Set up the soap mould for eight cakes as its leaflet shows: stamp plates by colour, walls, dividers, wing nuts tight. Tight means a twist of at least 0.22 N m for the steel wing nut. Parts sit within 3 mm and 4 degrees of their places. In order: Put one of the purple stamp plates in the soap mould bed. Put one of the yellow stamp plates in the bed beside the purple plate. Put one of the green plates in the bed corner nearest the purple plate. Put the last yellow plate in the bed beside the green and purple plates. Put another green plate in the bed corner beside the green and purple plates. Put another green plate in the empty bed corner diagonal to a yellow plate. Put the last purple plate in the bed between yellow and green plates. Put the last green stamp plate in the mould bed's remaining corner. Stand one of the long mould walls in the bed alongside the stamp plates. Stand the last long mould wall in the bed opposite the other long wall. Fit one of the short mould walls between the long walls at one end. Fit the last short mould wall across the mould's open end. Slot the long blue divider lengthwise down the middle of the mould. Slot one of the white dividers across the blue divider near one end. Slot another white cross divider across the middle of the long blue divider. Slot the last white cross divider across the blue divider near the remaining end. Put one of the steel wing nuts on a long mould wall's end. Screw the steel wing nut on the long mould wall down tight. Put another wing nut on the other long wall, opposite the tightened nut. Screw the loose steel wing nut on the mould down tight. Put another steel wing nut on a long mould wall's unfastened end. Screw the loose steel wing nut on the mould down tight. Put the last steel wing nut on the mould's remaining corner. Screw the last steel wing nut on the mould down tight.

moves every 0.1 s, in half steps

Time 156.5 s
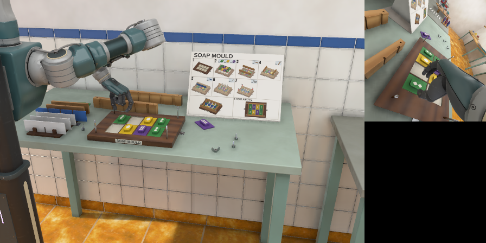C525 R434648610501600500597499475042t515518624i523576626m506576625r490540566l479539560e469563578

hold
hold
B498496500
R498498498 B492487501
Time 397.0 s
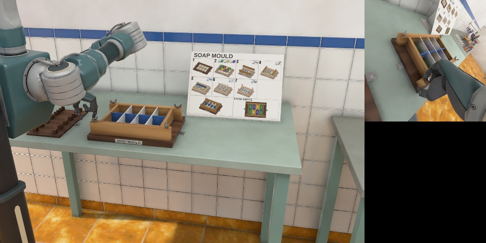C525 R406644580500600500593501537020t515522624i515571626m506543574r490540566l479539559e454562561

R545498461502484500500
R527498460500488500500
R511500473i499503500
R502500490500498500500
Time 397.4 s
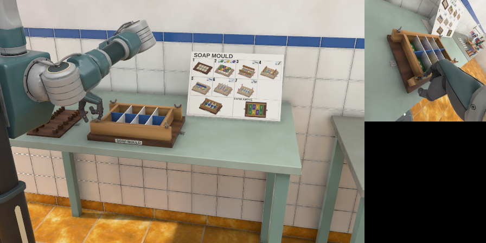C525 R411643574499600500590501544021t515522624i515573626m506543574r490540566l479539559e462560556

hold
R496500499
Ri499498500
hold
Ri500497500
R498502498
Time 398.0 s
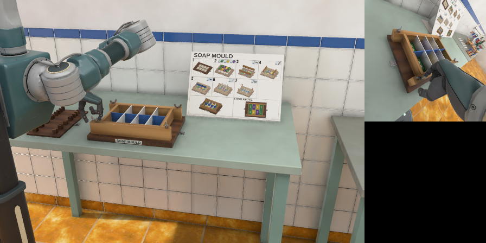C525 R411643574499600500590501544021t515522624i514573626m506543574r490540566l479539559e462560556

hold
Ri500497499
R496500499
R494500499i500497499
R480500484
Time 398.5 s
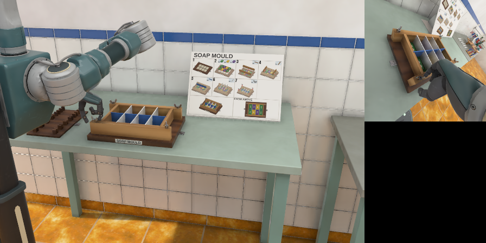C525 R411644574499600500590501544021t515522624i515573625m506543574r490540566l479539559e462561557

R463498467i500496500
R440498473
R428500494i501494499
R452500534i501494499
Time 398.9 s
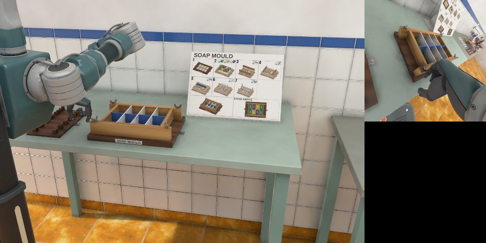C525 R399644571499600500590501544019t515522624i515569625m506543574r490540566l479539559e452563562

R494500568i500499500
R537500555500500500500i500502501
R560500514
R554498479i500502500
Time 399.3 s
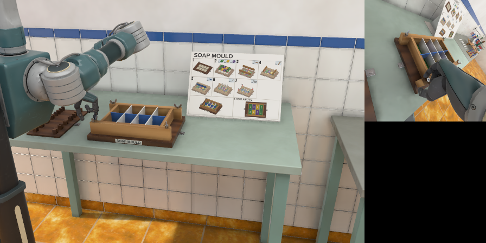C525 R407644579499600500590501544019t515522624i516569625m506543574r490540566l479539559e457562560

R535498459
R504500452
R474500451
R442500470i498499500
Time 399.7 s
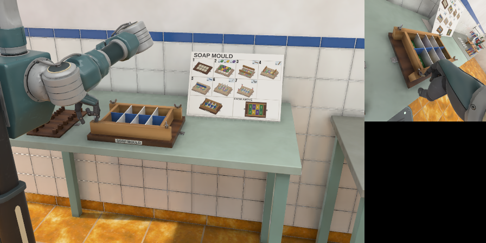C525 R407644570499600500590501544022t515522624i515575626m506543574r490540566l479539559e459561558

R426500493i499497500
R450500534i500495500
R494500570
R539500555i500498500
